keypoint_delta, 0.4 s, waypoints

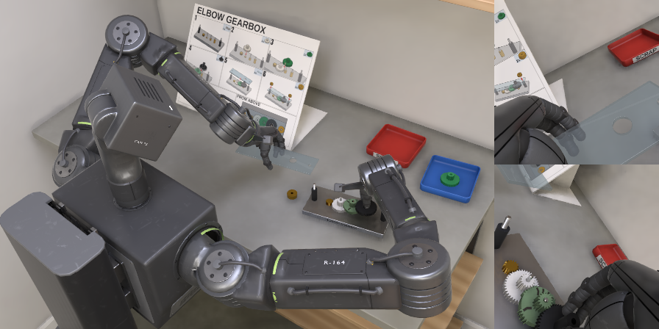R 192 993 908, 0 100 0, 12 0 99, 9, tips 13 28 105, 20 50 105, 5 50 105, -8 34 55, -18 33 49. L -14 956 1029, 20 97 -10, -45 0 -90, 36, tips 13 -11 104, 20 -64 105, 5 -56 105, -9 -36 47, -18 -35 43. Base. Camera 1909, -6 69 73, 100 8 0

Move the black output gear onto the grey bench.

R500479504502500509500500491t501513495i499494498m500494498r500500497l501500497 L500500500506499513493499486t501488499i500505499m500506498r500500500l500500500 B500500500
